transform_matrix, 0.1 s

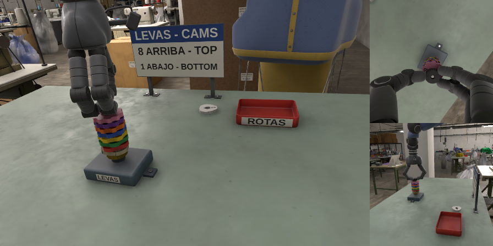R 884 -80 140, 0 0 -100, 76 65 0, 22, tips 0 -22 158, 15 22 158, -15 23 160. Camera 1140 294 315, -70 -54 -46, -58 81 -8
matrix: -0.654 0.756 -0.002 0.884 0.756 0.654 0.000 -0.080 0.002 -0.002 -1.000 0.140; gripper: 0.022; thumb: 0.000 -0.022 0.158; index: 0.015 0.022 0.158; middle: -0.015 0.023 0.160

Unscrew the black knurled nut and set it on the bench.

matrix: -0.926 0.377 -0.003 0.885 0.377 0.926 0.000 -0.079 0.003 -0.001 -1.000 0.141; gripper: 0.008; thumb: 0.000 -0.013 0.153; index: 0.015 0.018 0.157; middle: -0.015 0.011 0.155
